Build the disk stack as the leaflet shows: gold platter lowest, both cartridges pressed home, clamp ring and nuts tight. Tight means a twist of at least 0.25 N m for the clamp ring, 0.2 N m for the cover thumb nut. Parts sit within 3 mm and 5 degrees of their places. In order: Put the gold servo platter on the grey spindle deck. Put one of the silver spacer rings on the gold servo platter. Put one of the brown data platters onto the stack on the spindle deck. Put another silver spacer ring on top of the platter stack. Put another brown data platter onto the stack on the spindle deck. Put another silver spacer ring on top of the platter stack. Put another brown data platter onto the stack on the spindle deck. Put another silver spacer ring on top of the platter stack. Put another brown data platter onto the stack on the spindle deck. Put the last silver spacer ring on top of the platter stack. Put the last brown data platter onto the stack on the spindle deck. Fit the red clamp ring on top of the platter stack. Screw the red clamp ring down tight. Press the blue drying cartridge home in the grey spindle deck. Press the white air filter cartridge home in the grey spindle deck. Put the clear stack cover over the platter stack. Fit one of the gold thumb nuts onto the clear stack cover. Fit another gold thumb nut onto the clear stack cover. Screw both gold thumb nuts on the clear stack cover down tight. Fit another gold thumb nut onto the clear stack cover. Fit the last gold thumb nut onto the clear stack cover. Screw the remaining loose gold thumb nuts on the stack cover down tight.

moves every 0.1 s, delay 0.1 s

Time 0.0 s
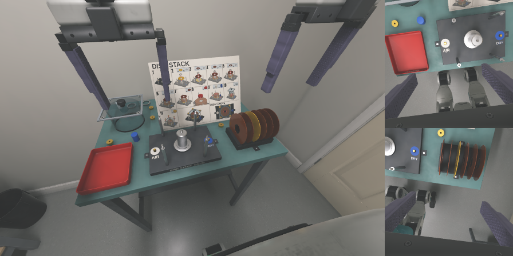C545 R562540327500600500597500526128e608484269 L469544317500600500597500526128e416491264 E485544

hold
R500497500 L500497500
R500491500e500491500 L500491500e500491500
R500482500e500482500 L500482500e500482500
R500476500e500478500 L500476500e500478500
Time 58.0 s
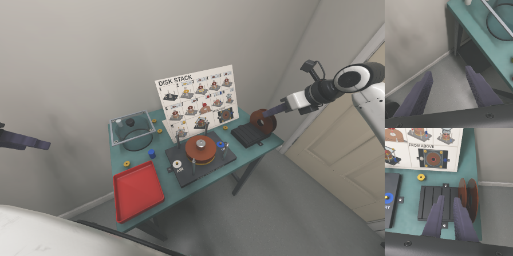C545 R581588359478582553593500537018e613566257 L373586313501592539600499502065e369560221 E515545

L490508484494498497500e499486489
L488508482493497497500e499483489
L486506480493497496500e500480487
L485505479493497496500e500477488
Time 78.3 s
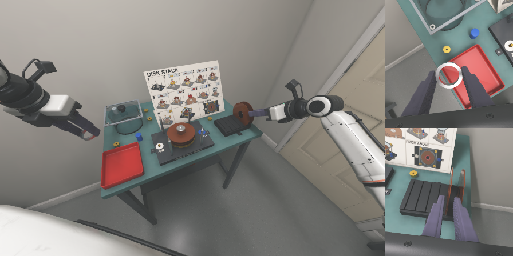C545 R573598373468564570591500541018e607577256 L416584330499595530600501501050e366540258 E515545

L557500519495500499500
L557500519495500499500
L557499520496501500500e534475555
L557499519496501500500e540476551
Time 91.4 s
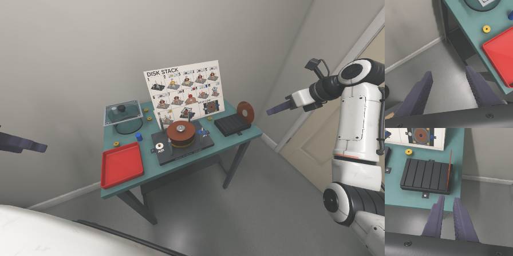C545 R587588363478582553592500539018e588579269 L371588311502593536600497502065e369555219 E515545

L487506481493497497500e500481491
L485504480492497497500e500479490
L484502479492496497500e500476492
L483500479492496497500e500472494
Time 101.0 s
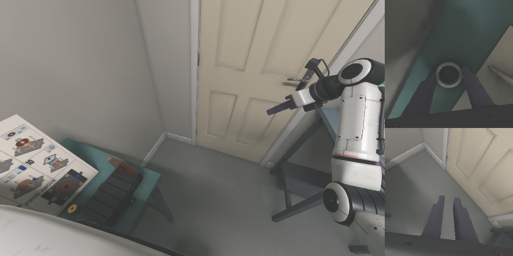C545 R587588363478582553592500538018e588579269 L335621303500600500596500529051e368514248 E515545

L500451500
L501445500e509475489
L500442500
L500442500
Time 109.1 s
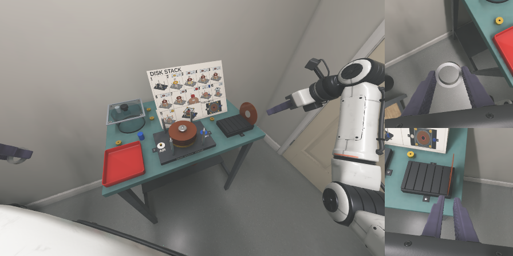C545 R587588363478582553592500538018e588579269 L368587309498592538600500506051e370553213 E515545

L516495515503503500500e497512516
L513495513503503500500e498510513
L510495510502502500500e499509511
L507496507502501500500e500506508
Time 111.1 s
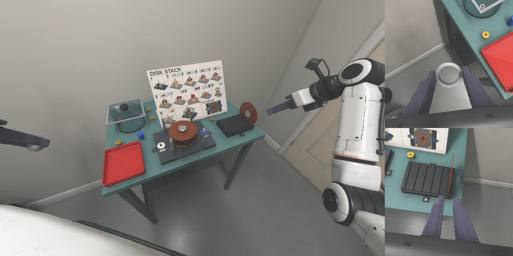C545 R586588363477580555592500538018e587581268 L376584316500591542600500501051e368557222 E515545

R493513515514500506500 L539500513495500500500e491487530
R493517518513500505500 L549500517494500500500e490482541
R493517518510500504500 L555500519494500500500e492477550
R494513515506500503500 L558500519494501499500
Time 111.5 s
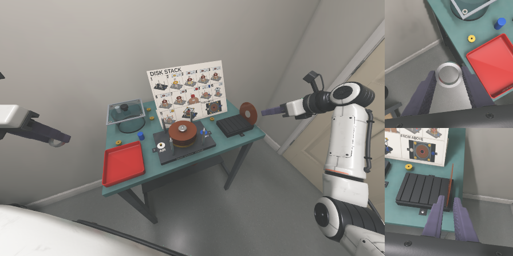C545 R583595370471567568592500539018e583590263 L395585323499594535600501501051e364549240 E515545

R496509510 L558499519494500499500
R498504505 L557500519494500499500
L557500519494500499500
L558500519494500499500
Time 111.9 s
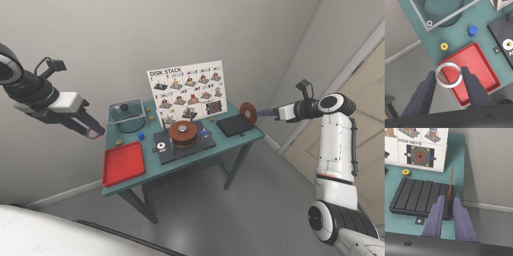C545 R582598373470564571592500539018e582590263 L417585330499596527600501501051e366539260 E515545

L558500519495500499500
L558500519495501499500e537475554
L557499519494501499500
L557499520495500500500
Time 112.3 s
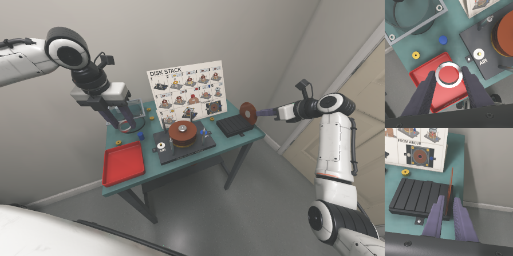C545 R582598374470564571592500539018e582590263 L442585338499598518600500501051e379528286 E515545

L558500519495500500500
L558499519494500499500
L557499519494500499500
L554501519495501499500e554495525
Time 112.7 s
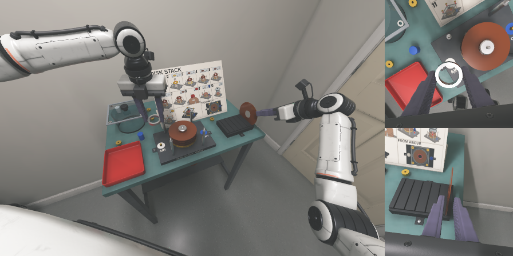C545 R582598374470564571592500539018e582590263 L470585347499600506600501501051e408522309 E515545

L549503517496501499500
L535512512498500499500
L521522508499500499500
L508528505
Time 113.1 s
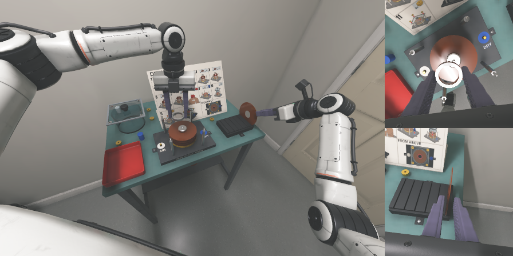C545 R582598374470564571592500539018e582590263 L489589353500600500600500501051e425524315 E515545

L502530502
L499525500
L499518500
L500509500
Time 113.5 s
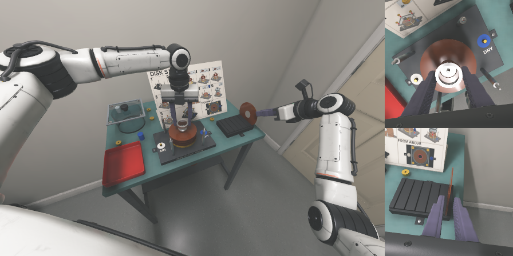C545 R582598373470564571592500539018e582590263 L490599354500600500600500501051e425528316 E515545

hold
hold
hold
hold
R499502502 L499503501
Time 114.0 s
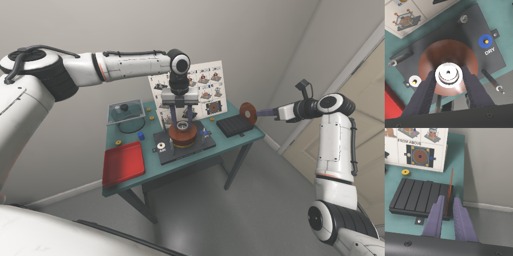C545 R582598374470564571592500539018e582590263 L490602354500600500600500501051e425529316 E515545

R498505505 L499507501
R496508508 L499510501
R496509510 L500510500500500500514e501500500
R497508509 L500508500
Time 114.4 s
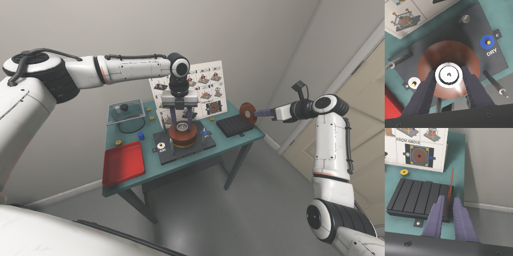C545 R581601377470564570592500539018e581589264 L490605354500600500600500501051e425530316 E515545

R498506506500500499482 L500506500
R499503503
R499501501
hold
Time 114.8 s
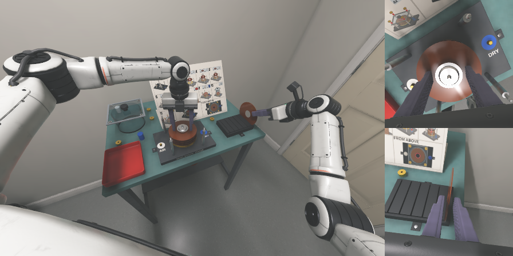C545 R580602378471565571592500539018e580589265 L490607354500600500600500501065e425530316 E515545

hold
hold
hold
hold
hold
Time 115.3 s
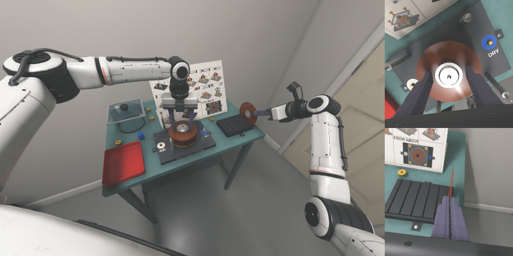C545 R580602378471565571592500539001e580589265 L490607354500600500600500501065e425530316 E515545

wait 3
L500499500
L500493500
R500499500 L500485500
R500493500 L496473498
R500485500501500501500 L489465496501500501500
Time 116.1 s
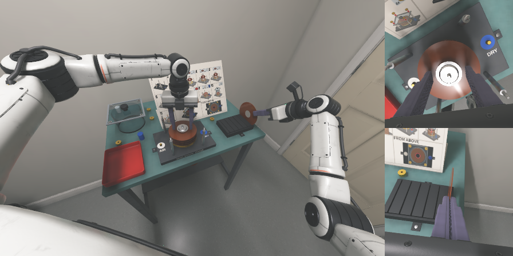C545 R580602378471565570592500539001e580588265 L490602354500600500600500501065e424528316 E515545

R500474499503500502500 L475469492503500501500
R501465499507500503500 L461479487504500500500
R501453498512500504500 L449488483505500500500e447494477
R499445496516500505500 L443494481505500500500e443497470
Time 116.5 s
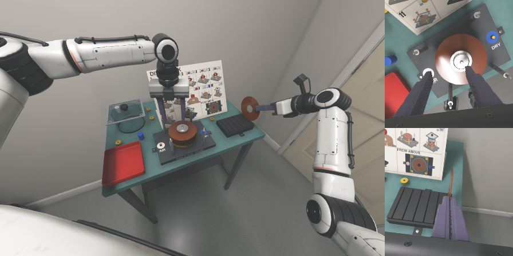C545 R580590378468558575592500539001e581588265 L477590350500600506600500501065e407523309 E515545

R493450492518499503500 L442497480505500500500
R483463490518497498500 L441498480506500501500
R469482487517496489500 L441498480506500501500
R456497483516495482500 L441497480505500500500
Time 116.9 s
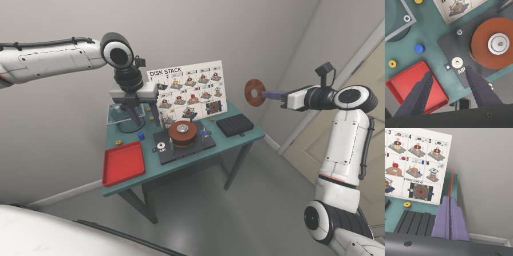C545 R577572375466539585591493540001e579592262 L454589343500599514600500501065e389525296 E515545

R448506480516494478500 L441497480505500500500
R446510479517494476500e478528465 L441497481506500501500
R444511478517494476500 L442497481506500501500
R444511478517494476500 L441497480506500501500
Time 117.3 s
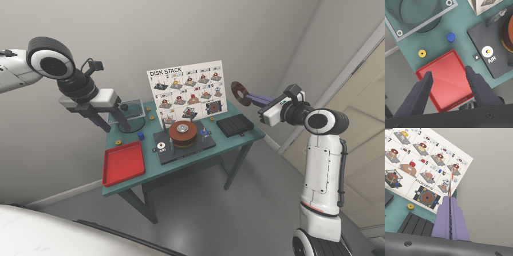C545 R553574366470526592577450539001e569607245 L426587333500597525600499500065e368537265 E515545

R444511478516494476500 L441497480506500501500e487529436
R444511478516494476500 L442496481506500501500e495531440
R443511478516493476500 L442496481505499501500e501529445
R443512478516493476500 L442497481505499501500e506526450
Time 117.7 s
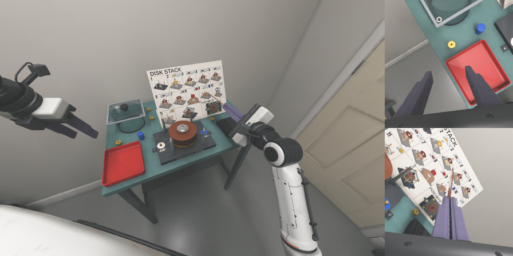C545 R528578356470514594549418528001e563613231 L400586324500594534600500500065e365550238 E515545

R444512478516494476500 L446498482505500501500
R445512478516494476500e494505483 L454498484505500500500
R451513480514495479500e502502490 L467498489504500500500
R461517484511496483500e507501495 L480498494
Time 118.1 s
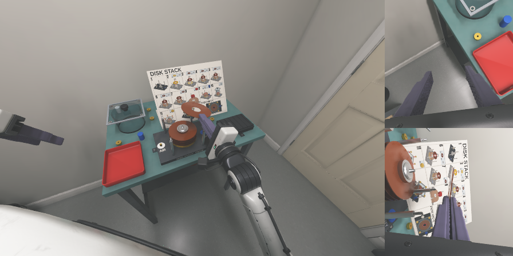C545 R506583347465504594518402511001e559615224 L380585318500591540600500500065e368557224 E515545

R476525491507497490500e506501493 L491499498
R490531496503498495500e506501492 L498500500500499501500
R497527499e506500494
R500519500e505500497
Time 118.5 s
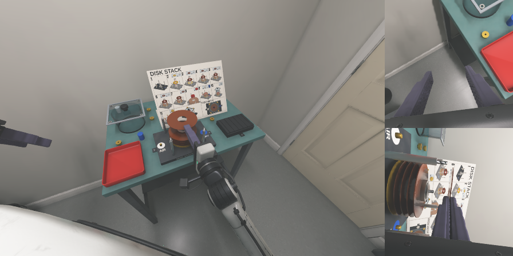C545 R495594342462500592500400500001e561615220 L375584316500591542600500501065e369558221 E515545

R501510500e504500499 L500500500
Re502500500
hold
hold
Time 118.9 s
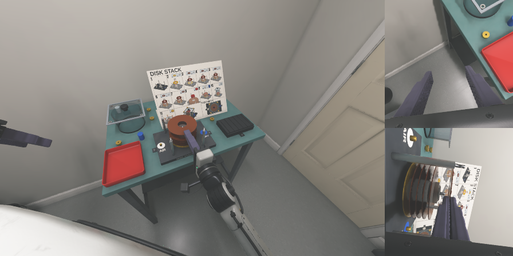C545 R495598342461500592500400500001e562615220 L375584316499591542600500501065e369558221 E515545

hold
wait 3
R501505500e500500499
R500510500e500501498
R500509500e503500500
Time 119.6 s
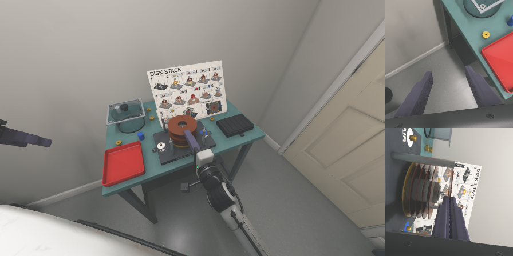C545 R495599342461500592500400500001e563615220 L375584316499591542600500501065e369558221 E515545

Re507499504
R500500500501500500510e509498506
R500503500500500500507
R500507500
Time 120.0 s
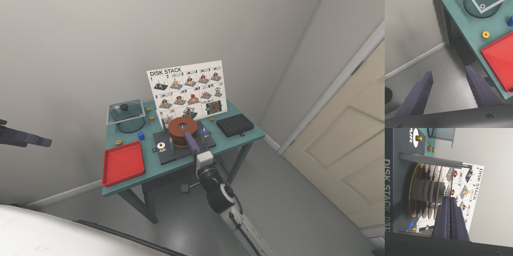C545 R495601342462500592500400500001e565615221 L375584316499591542600500501065e369558221 E515545

hold
R500503500
R500501500
hold
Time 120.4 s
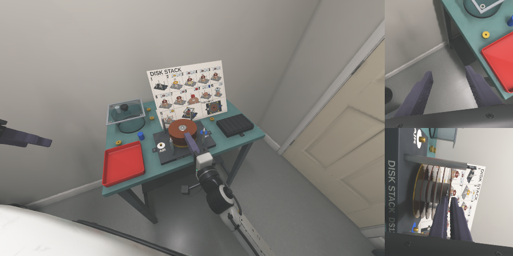C545 R495603342461500592500400500006e565615220 L375584316499591542600500501065e369558221 E515545

hold
hold
R503500495
R506500488
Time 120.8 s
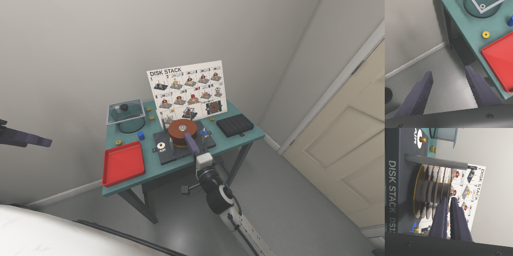C545 R495603342462500592500400500006e565615220 L375584316499591542600500501065e369558221 E515545

R510500479499501501500
R514497474497502503500
R520493482491505510500
R523490494484509517500
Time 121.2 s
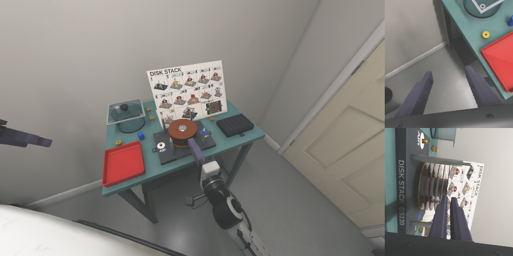C545 R501602333465504594507400507006e569615211 L375584316499591542600500501065e369558222 E515545

R524487503479511522500
R524486507477512525500
R524485508476513525500
R524486507475513525536e477499532
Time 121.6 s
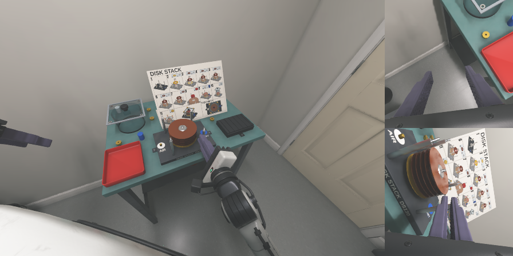C545 R512596335477525594544417534006e564615217 L375584316499591542600500501065e369558221 E515545

R523486507475513525500e486494543
R523486506475514525500e481490546
R524486505474514525500e477486547
R524487502474513524500e485481550
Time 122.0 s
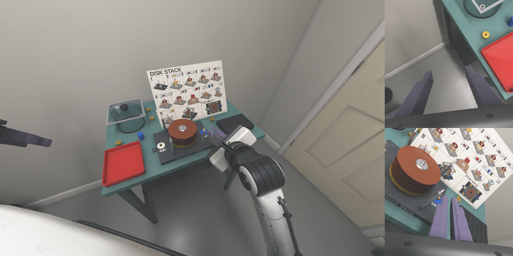C545 R522589338479551583578457546023e556612236 L375584316499591542600500501065e369558221 E515545

R529488495474513521500e492478549
R534490488474512518500e504476545
R531493483480508511500e520481532
R526498482487504503500e541486519
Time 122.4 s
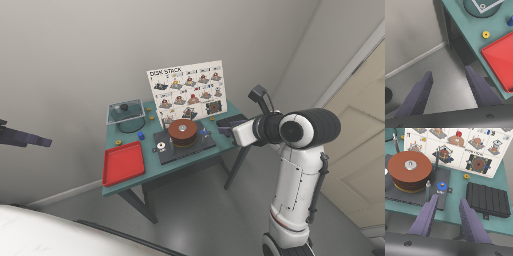C545 R534584334475570567591494541042e555604251 L375584316499591542600500501065e369558221 E515545

R523501481490502499500e566484510
R523501481491501498500e573479505
R530503474489501498500e574472498
R539504464486500496500e579464489
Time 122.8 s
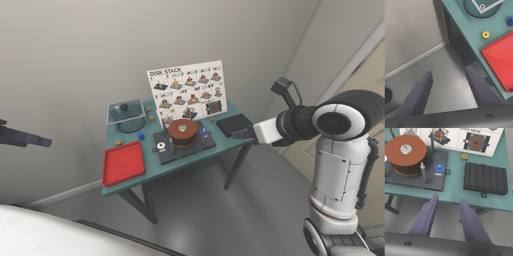C545 R544585326477579556592499539042e579597257 L375584316499591542600500501065e369558221 E515545

R546504457485500494500e576458480
R548504454484500494500e565458473
R547504454484499494500e557457466
R547504454484499494500e551454460
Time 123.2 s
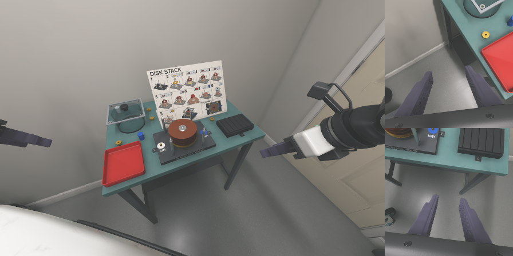C545 R564586307485591538593499538042e611580249 L375584316499591542600500501065e369558221 E515545

R548504453483499494500e544451455
R547503453483500494500e536449452
R545502456485500494500e525453454
R541501460486500495500e516462459
